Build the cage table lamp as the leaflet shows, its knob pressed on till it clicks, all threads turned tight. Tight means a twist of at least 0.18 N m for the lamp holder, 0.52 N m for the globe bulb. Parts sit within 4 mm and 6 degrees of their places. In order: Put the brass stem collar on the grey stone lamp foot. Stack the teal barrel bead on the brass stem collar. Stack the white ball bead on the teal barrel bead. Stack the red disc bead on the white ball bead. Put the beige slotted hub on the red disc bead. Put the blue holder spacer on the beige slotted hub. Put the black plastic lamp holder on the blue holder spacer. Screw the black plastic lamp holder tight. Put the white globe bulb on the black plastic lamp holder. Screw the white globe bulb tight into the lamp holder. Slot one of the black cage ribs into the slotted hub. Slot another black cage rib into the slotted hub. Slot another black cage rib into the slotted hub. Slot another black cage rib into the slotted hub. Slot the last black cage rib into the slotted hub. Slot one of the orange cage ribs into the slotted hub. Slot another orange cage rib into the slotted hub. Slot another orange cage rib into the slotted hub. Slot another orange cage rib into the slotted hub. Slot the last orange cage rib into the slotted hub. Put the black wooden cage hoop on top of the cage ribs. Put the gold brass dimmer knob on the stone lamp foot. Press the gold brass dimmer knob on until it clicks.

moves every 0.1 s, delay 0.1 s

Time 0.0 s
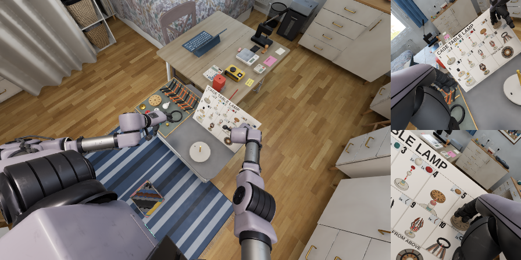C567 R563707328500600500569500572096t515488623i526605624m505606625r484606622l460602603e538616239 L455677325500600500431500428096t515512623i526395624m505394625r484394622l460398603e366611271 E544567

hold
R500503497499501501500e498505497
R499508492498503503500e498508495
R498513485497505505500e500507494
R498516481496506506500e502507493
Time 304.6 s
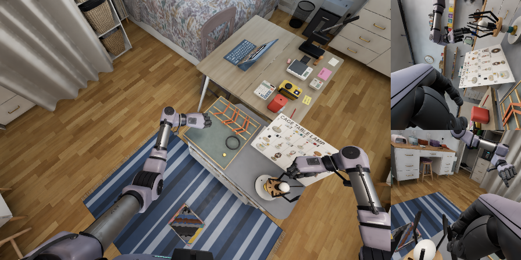C568 R616680263486594467403495525000t514540624i521554625m505553626r488543556l472540551e623617202 L518685337564561546424545546008t515470624i522437625m505457574r489460566l473462559e458640253 E505569

R500503500
R500504500
R500505500
R500506500
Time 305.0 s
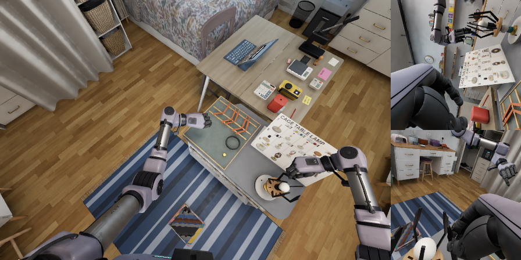C568 R616681263487594467403495525000t514540624i521554625m505553626r488543556l472540551e622619202 L518685337564561546424545547008t515470624i522437625m505457574r489460566l473462559e458640253 E505569

R500506500
R500504500
hold
R500500500
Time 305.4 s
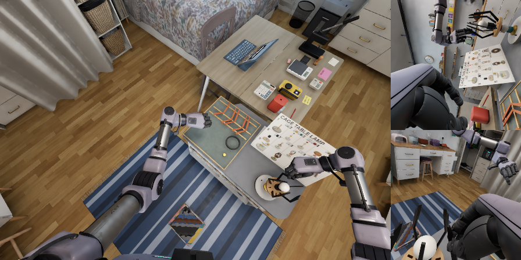C568 R616683263487594467403495525000t514540624i521554625m505553626r488543556l472540551e621620203 L518685337564561546424545547008t515470624i522437625m505457574r489460566l473462559e458640253 E505569

hold
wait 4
Rt502518493i499491496m500490495 L492492501t500498500i500501500
Rt500504499i500498499m500498499 L483483502t500496499i500503499m500500499
Rt500499500i500501500m500501500 L474476502500500499500t501488497i499512496m500500497r500500498l500500498
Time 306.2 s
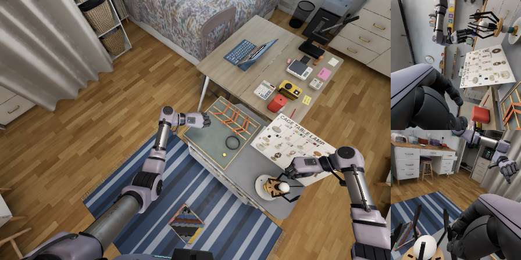C568 R616683263487594467403495525000t514539624i521554625m505553626r488543556l472540551e621620203 L516682337564561546424545547007t515469624i522438625m505457574r489460566l473462559e458641253 E505569

L471472502t500501500i500499500m500499500r500500501l500500501
Ri500501500m500501500 L470470503t500493498i499506498m500500499r500500499l500500499
Rt500500499 L473473503t499505502i500494502m500500502r500500501l500500501
Rt500497500i500504500m500504500 L479478502t500496499i500504499m500501500
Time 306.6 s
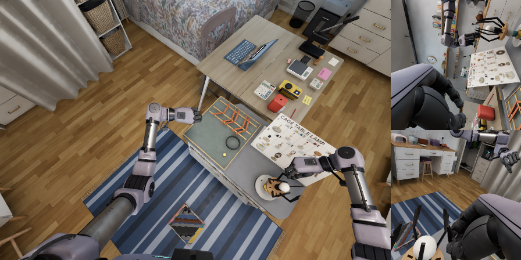C568 R616683263487594467403495525003t514537625i521556625m505555626r488543556l472540551e621620203 L504670338564561546424545546000t515463623i521444624m505456573r489460565l473462559e450643251 E505569

Rt500495500i500505500m500506499r500498504l500499503 L485484501500500500500t500505502i501495502m500500501
R501498503m500505499r500499505l501498505 L493492501
R502496508t501498500i500501500m500502500r500499505l501498506
R503492512r500499506 L500500500
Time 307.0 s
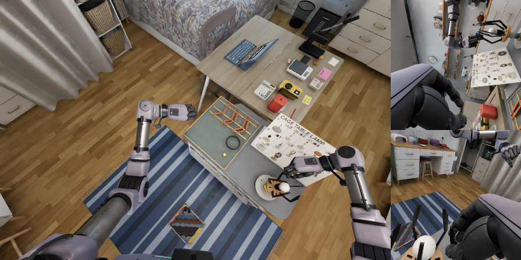C568 R616683264487594467403495525013t514533624i522561625m505561625r488542560l473538555e621620204 L498665339564561546424545546004t515467624i522440625m505457574r489460566l473462559e445643251 E505569

R504487513l500500503
R504481514r500499504l500500502
R503479516501502499500
R495484521501510495500
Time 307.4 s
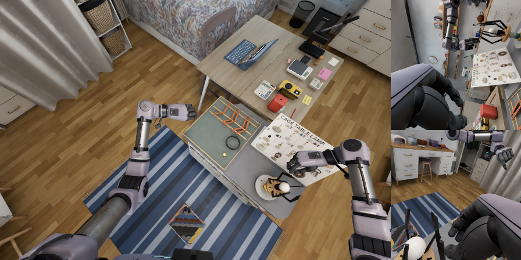C568 R617676270487594467403495526012t515533624i522560625m505561626r489540565l473538559e621620208 L498665339564561546424545546005t515468625i522439625m505457574r489460566l473462559e444643251 E505569

R486493524502518490500
R476506524503523487500
R469517524505526486500
R464522523507527486500
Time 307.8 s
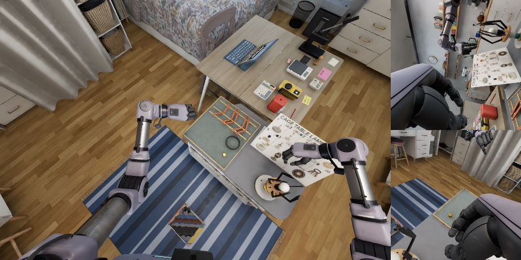C568 R611676281494596473414508551012t515533624i522560625m505561626r489540566l473538559e621620206 L498665339564561546424545546005t515468625i522439625m505457574r489460566l473462559e444643251 E505569

R464523522509527487500
R468521520509525489500
R472519517508522490500
R479514512507517492500
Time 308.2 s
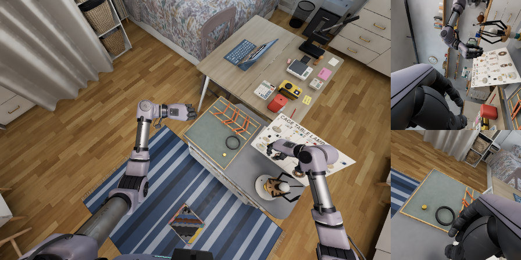C568 R597685290503599485441514580012t515533624i522560625m505561626r489540566l473538559e606634200 L498665339564561546424545546005t515468625i522439625m505457574r489460566l473462559e445643251 E505569

R485510507505512495500
R493505504502506497500
hold
hold
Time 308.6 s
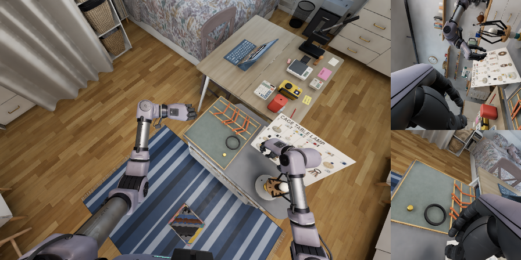C568 R592688293507599489455513588012t515533624i522560625m505561626r489540566l473538559e591644198 L498665339564561546424545546005t515468625i522439625m505457574r489460566l473462559e445643251 E505569

hold
hold
hold
B502499497
B506498486
